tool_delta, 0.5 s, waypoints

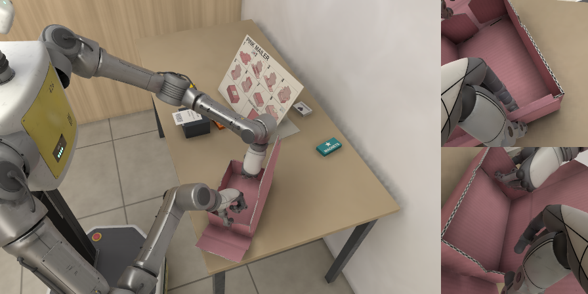R 52 993 563, 34 91 -24, 60 -2 80, 16, tips 16 28 122, 17 74 123, 7 46 76, -11 44 68. L 103 1048 785, 0 94 34, 26 -33 91, 0, tips 16 -36 132, 19 -55 131, 7 -48 67, -11 -47 60. Base. Camera 1884, 0 75 66, 100 0 0

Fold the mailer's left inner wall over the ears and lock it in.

R530529433505523559501t499499500i500500501m500501503r500499502 L500500505498500500500t504462480i503518491m500500501r500500501 B500500500
